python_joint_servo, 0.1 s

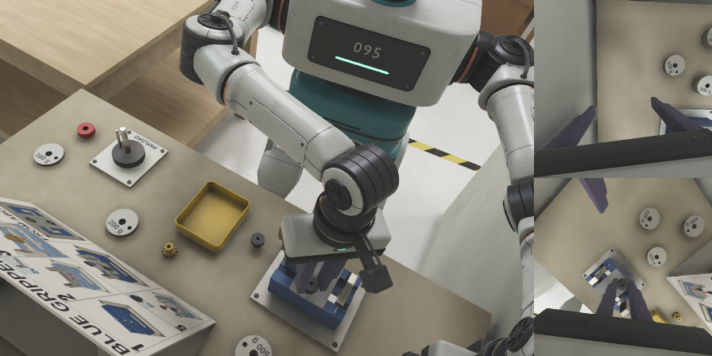R joints 103 -3 -91 56 -78 96 -150, 520 40 112, 0 0 -100, 48 -87 0, 24. L joints 85 15 -46 42 53 -113 17, 626 241 99, 0 0 -100, 0 -100 0, 128. Torso joints 239. Camera 811 6 702, -60 -13 -79, -34 93 10
right.servo_j([1.806, -0.051, -1.595, 0.972, -1.358, 1.675, -2.617])
right.gripper.move(0.024)
left.servo_j([1.484, 0.267, -0.805, 0.736, 0.924, -1.973, 0.300])
left.gripper.move(0.128)
torso.move(0.239)

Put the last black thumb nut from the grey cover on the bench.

right.servo_j([1.819, 0.017, -1.590, 1.016, -1.350, 1.689, -2.570])
right.gripper.move(0.000)
